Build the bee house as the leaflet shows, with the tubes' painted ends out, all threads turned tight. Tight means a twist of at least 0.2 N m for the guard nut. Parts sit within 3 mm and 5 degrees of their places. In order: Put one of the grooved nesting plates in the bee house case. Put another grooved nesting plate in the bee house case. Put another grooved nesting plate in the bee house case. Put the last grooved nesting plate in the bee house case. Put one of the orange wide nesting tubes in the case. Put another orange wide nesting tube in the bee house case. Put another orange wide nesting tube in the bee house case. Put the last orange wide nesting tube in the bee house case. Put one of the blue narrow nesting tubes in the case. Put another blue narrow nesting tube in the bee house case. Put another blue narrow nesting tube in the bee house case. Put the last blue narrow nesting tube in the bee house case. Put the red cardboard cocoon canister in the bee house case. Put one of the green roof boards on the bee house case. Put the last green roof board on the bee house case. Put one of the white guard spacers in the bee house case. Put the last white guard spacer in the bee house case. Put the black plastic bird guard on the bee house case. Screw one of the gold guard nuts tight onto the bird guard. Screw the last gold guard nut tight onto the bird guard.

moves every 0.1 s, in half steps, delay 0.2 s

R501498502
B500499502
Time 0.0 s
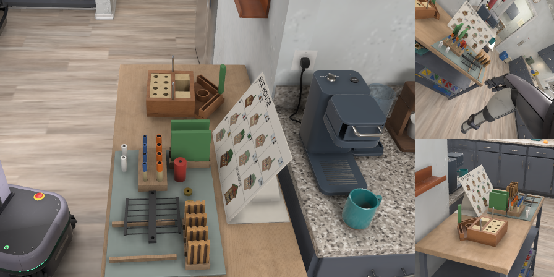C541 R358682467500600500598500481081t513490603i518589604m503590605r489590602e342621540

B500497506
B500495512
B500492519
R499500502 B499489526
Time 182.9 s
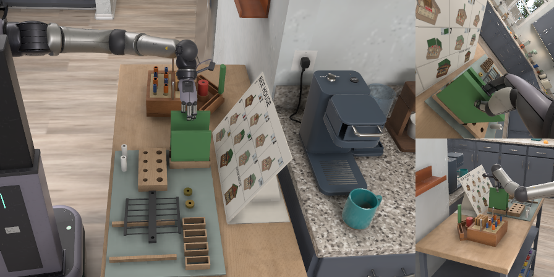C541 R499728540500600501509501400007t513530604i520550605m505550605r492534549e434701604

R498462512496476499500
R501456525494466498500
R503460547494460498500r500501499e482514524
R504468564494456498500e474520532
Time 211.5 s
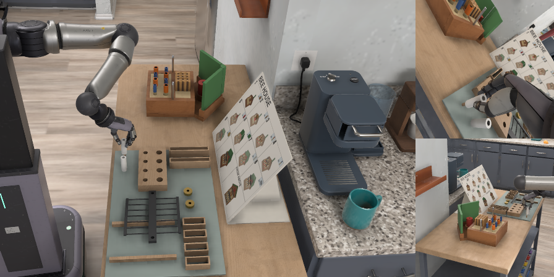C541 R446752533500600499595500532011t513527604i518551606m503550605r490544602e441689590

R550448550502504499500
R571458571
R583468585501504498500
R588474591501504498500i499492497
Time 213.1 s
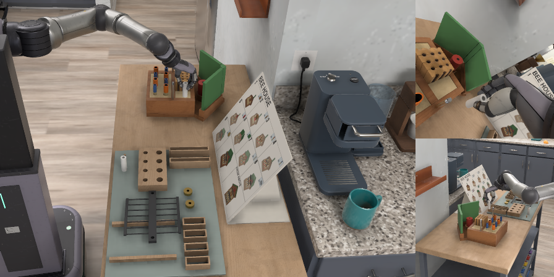C541 R495730591500600502597499523010t512527604i518550606m504550605r490544602e416691628

R486460623501504496500e442500535
R465460619503504497500e428502537
R449462616502504499500e427498535
R440462611502504499500e422498531
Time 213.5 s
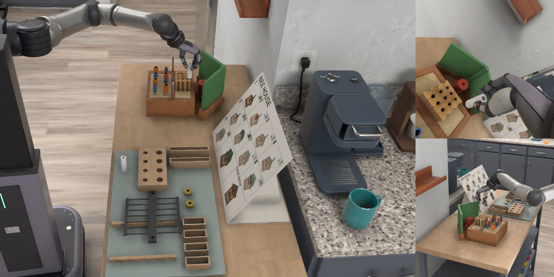C541 R496724613501600502598498520010t512527604i518550606m504550605r490544602e408690634

R434466608502504501500e421498527
R436474602502504499500e427504520
R443490592502504501500e435510514
R460510563500504500500
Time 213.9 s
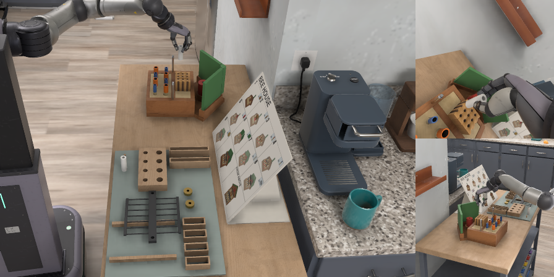C541 R486718632502600503598497518010t512527604i518550606m504550605r490544602e393690640

R478526533
R491526508t502513496
hold
hold
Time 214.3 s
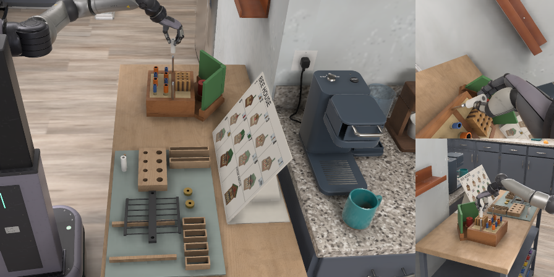C541 R480719643502600503599497516010t512527604i518550606m504550605r490544602e384692642

R497500497
hold
hold
hold
hold
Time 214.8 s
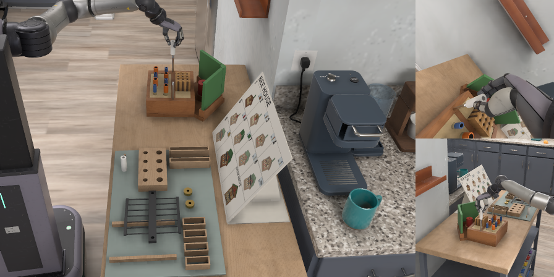C541 R480721643502600503599497516010t513527604i518550606m504549605r490544602e383693642

R499502496504500501500
R499506496506500502500
R499510496
R499510496
R499512496
R499512498
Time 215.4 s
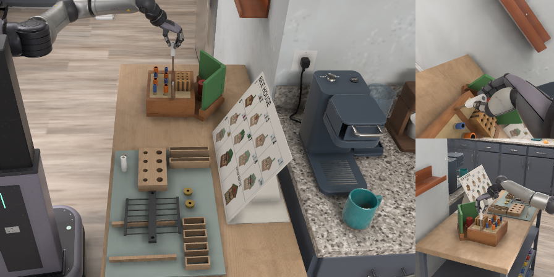C541 R480722643501600505599498516010t513527604i518550606m504549605r490544602e383692642

R499512498
R499512498
R497512497
R497512497e505514497
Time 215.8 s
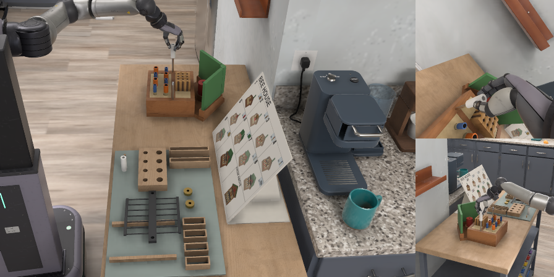C541 R480725643501600505599498516010t513527604i518550606m504549605r490544602e383693641

hold
hold
hold
hold
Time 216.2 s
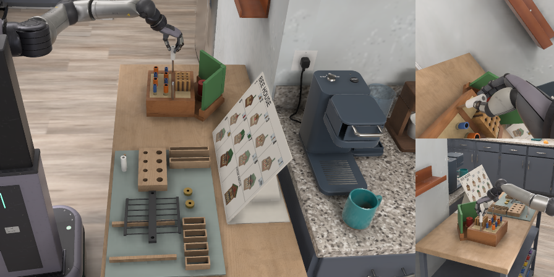C541 R480727643501600505599498516010t513527604i518550606m504549605r490544602e383695641

hold
R499514498
R498532499499500502500
R498550499
R498554499e502530494
R499554498e504532493
